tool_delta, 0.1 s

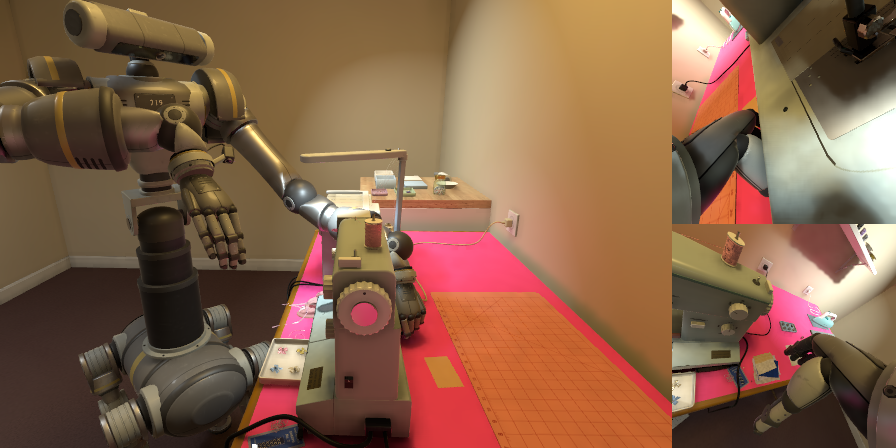R -173 197 523, 0 100 0, 66 0 -75, 81, tips 13 -10 103, 18 89 104, 3 90 105, -11 90 102, -24 88 86. L 148 490 743, 2 99 10, -15 -10 98, 6, tips 14 -25 90, 15 -51 91, 5 -36 58, -8 -35 51, -18 -34 46. Camera 1246, 0 29 96, 100 1 0

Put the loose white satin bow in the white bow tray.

R500500500 L496501490497494502497t501498499i500502499m500500500r500500500l500500500
